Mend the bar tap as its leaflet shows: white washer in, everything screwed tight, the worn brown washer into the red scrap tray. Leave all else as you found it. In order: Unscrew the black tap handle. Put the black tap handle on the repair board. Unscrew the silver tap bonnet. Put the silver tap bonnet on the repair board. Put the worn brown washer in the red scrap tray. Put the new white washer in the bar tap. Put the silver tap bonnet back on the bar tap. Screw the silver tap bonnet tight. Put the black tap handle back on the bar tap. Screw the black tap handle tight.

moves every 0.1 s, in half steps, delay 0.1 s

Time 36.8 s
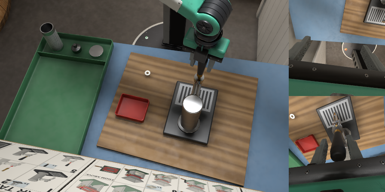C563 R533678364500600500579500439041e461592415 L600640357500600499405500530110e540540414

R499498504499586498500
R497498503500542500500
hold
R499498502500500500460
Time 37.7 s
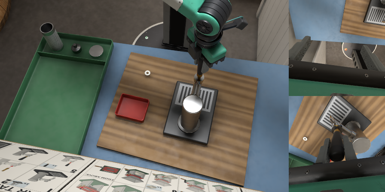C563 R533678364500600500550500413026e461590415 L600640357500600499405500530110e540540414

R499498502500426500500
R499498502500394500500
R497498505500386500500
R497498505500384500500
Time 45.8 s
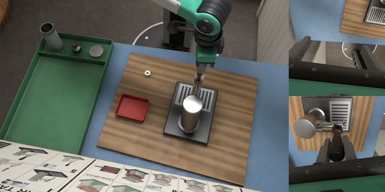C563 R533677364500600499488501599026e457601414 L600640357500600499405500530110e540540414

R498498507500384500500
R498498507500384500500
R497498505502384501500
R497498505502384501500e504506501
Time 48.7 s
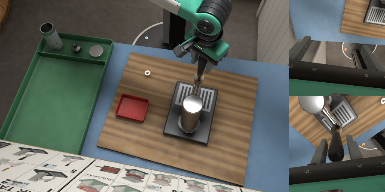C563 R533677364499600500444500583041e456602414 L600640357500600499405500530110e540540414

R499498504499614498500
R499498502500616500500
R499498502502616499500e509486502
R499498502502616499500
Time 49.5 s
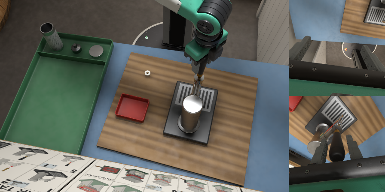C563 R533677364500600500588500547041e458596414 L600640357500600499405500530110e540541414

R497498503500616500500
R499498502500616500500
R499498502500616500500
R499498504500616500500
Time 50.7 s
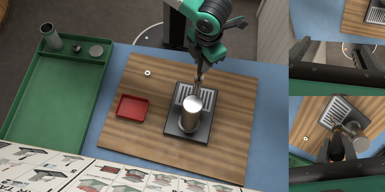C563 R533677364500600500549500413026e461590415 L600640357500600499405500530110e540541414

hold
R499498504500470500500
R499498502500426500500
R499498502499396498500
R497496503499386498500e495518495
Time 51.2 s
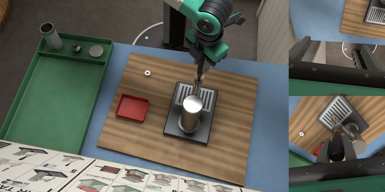C563 R533677364499600500576500435026e460593415 L600640357500600499405500530110e540541414

R499496504500384500500
R499496504500384500500
R499496504500384500500
R497496505499386498500
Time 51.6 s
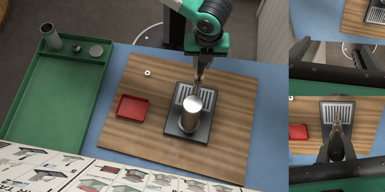C563 R533677364499600500599501512026e459596414 L600640357500600499405500530110e540541414

R497496505499386498500
R499496504500384500500
R499496504500384500500
R499496504500384500500
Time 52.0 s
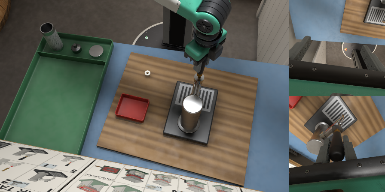C563 R533677364500600499557501582026e457599414 L600640357500600499405500530110e540541414

R499496504500384500500
R499496504500384500500
R497496505502384499500
R497494505502384501500
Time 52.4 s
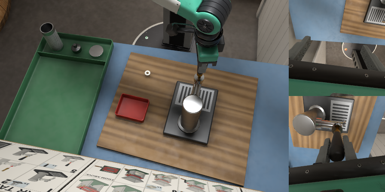C563 R533677364500600499478501597026e456602414 L600640357500600499405500530110e540541414

R497494505501384502500
R497494505501386502500
R497494505501384502500e506508498
R497494505501384502500
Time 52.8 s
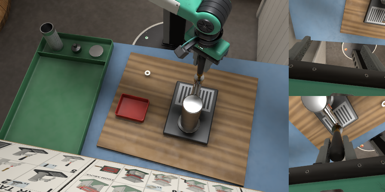C563 R533677364500600499413501549026e455604414 L601640357500600499405500530110e540540414

R495494505501384502500
R495494505501384502500
R495494504501386502500
R497494503501386502500
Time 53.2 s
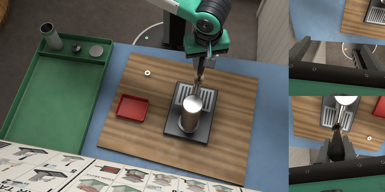C563 R533677364501600500405501467026e455605414 L601641357500600499405500530110e540540414

R499496504500414500500
R499498502498458501500
hold
hold
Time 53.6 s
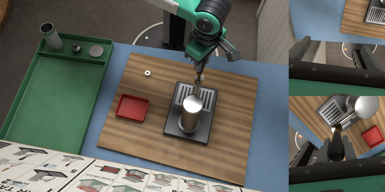C563 R533676364500600500432500427026e455606414 L600640357500600499405500530110e540540414

R499494504500500500500
R499478504
R497462505
R495450510500502500500
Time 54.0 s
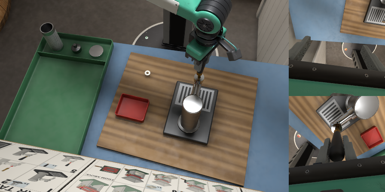C563 R533674364500600500432500426026e455604414 L600640357500600499405500530110e540540414

R492448521500504500500
R481462543500510500500
R466486564500516500500
R455502584500520500500
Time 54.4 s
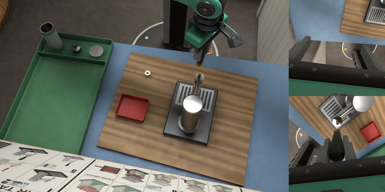C563 R531666370500600500429500430026e447598415 L601640357500600499405500530110e540540414

R450512595502524499500
R452532595502528499500
R458556587502530499500
R470582563502530499500
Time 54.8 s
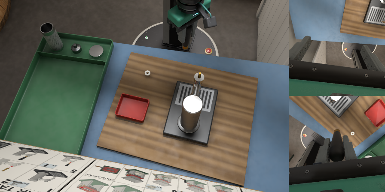C563 R521670388500600499417500444026e432599418 L600640357500600499405500530110e540540414

R481600537502530499500
R492610517500528500500
R498610507500526500500
R499610502500526500500
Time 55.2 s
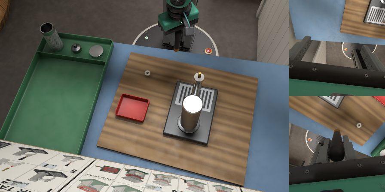C563 R517692395500600500407500462026e431612418 L600640357500600499405500530110e540540414

R499610502500524500500e517566501
R499610502498524501500e520564503
R501606502498524499500e518566505
R499588502499520498500
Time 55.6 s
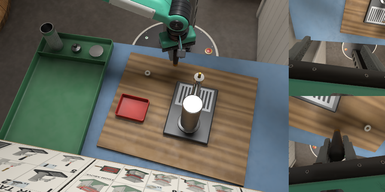C563 R517715395500600500402500480026e435626419 L600640357500600499405500530110e540540413

R499564502500514500500
R499540502
R501526502
hold
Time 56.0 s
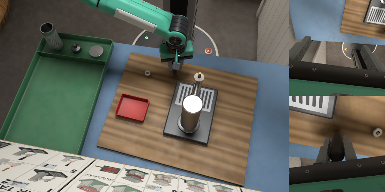C563 R517728395500600500401500488026e437632420 L600640357500600499405500530110e540540414

R499502502
hold
hold
R499498502
hold
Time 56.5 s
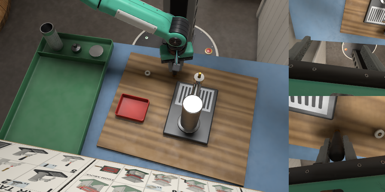C563 R517729395500600500401500488026e437632420 L600640357500600499405500530110e540540414

hold
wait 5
R499498502500500500520
hold
hold
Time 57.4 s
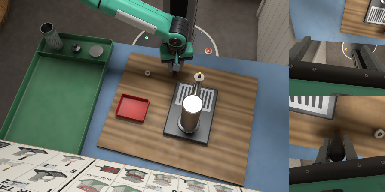C563 R517729395500600500401500488046e437632420 L600640357500600499405500530110e540540414

hold
R499494502
R499480502
R499464502499506498504
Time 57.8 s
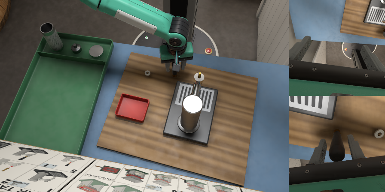C563 R517728395500600500401500488046e437632419 L600640357500600499405500530110e540540414

R499452502499526498500
R499446504500550500500
R499440502500580500500
R499438502500604500500
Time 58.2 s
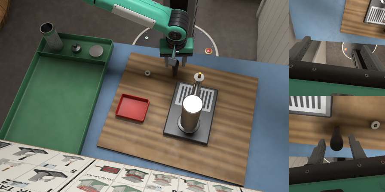C563 R517718395500600500401500513050e434627419 L600640357500600499405500530110e540540414

R499438502502614499500
R499436502502618499500
R499436502500618500500
R499438502500618500500
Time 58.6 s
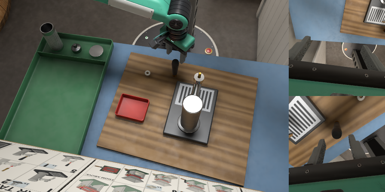C563 R517705395500600500443500582050e431624420 L600640357500600499405500530110e540540414

R499438504499618498500
R501438502499618498500
R502440499500618500500
R503446495502618499500e501484498
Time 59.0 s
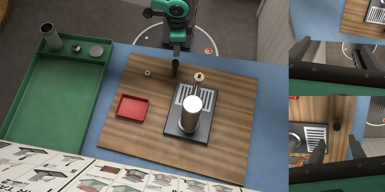C563 R517692395500600500524500597050e429621420 L600640357500600499405500530110e540540414

R507454488502618499500
R511462480500618500500
R515470473500618500500
R517478466500618500500
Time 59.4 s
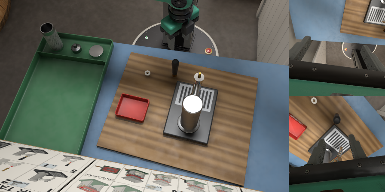C563 R519683391500600500589500545050e431619419 L600640357500600499405500530110e540540413

R521486458500618500500
R524492454500618500500
R525496451499618498500
R527498449499618498500
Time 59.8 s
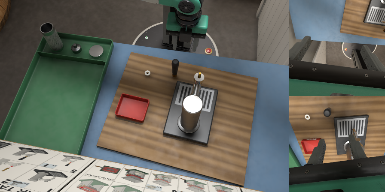C563 R524681382500600500593500462050e439620417 L600640357500600499405500530110e540540414

R527498449500618500500
R525498449500618500500
R524498452500614500500
R523502456498600501500
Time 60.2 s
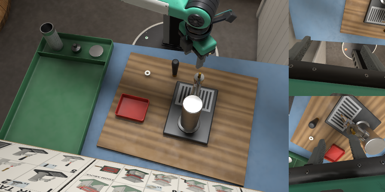C563 R530681370500600501532501405050e450622415 L600640357500600499405500530110e540540414

R516510470498570501500
R508518485499538498500
R501512496499514498500
hold
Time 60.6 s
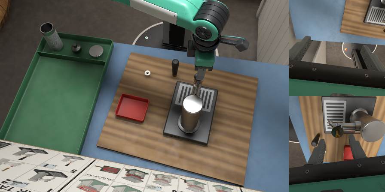C563 R533684364500600501489501401050e455624415 L601640357500600499405500530110e540540414

R497498503498500501500
hold
hold
R501504504500506500500
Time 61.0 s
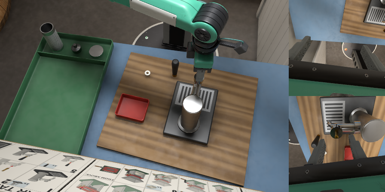C563 R533684364500600500488500401050e455624415 L600640357500600499405500530110e540540414

R501512504500512500500
R501520504500516500500
R499524504500518500500
R499534504500514500500
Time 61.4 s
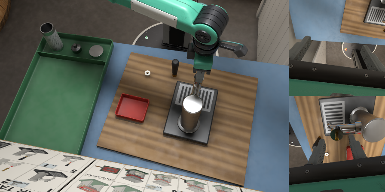C563 R534687364500600500479500402050e456626416 L600640357500600499405500530110e540540414

R499542502500510500500
R499536502
R499522502
R499508502
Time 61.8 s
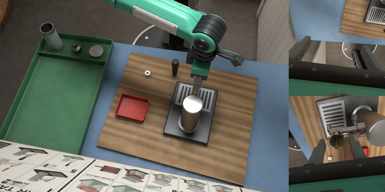C563 R534695365500600500474500404050e457630416 L600640357500600499405500530110e540540414

R499502502
hold
R499498502500500500460
R499498502500500500460
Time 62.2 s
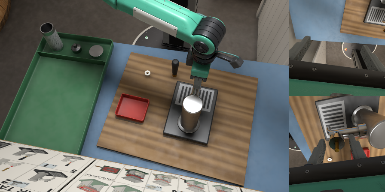C563 R534696364500600500474500404049e457630416 L600640357500600499405500530110e540540414

R499498502500500500460
hold
R499498502500476500500
R499498502500432500500
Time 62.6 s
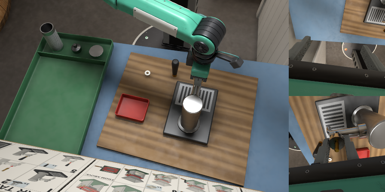C563 R534696364500600500475500403031e457630416 L600640357500600499405500530110e540540414

R499498502498398501500
R499498504498386501500
R499498504500386500500
R499498504500386500500
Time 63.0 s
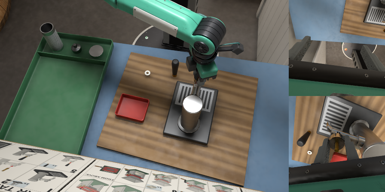C563 R534696364500600500544501410031e457628416 L600640357500600499405500530110e540540414

R499498504498384499500
R499498504499384498500
R499498504500386500500
R499498504500386500500
